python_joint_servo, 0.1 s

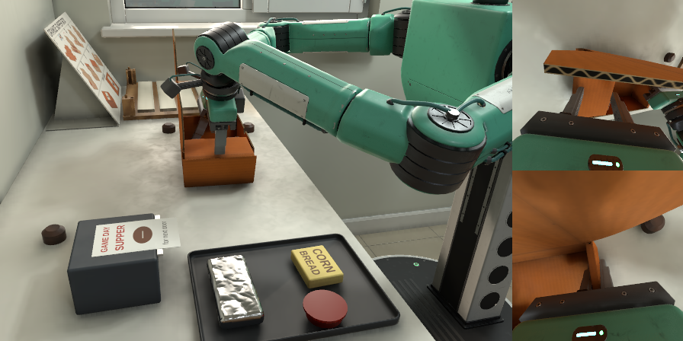R joints 83 34 -87 94 -118 80 -115, 697 -149 23, 41 -3 -91, -5 -100 2, 9. L joints 81 26 -70 80 -86 87 -130, 673 64 102, -1 -39 -92, -3 -92 39, 52. Torso joints 513. Base. Camera 797 870 421, -22 -87 -43, -97 24 2
right.servo_j([1.457, 0.589, -1.517, 1.648, -2.059, 1.393, -2.005])
right.gripper.move(0.009)
left.servo_j([1.420, 0.460, -1.221, 1.395, -1.496, 1.514, -2.263])
left.gripper.move(0.052)
torso.move(0.513)
base.move(0.000, 0.000, 0.000)

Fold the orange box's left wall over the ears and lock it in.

right.servo_j([1.447, 0.571, -1.537, 1.625, -2.077, 1.396, -2.001])
right.gripper.move(0.007)
left.servo_j([1.451, 0.382, -1.324, 1.355, -1.593, 1.568, -2.226])
left.gripper.move(0.053)
torso.move(0.511)
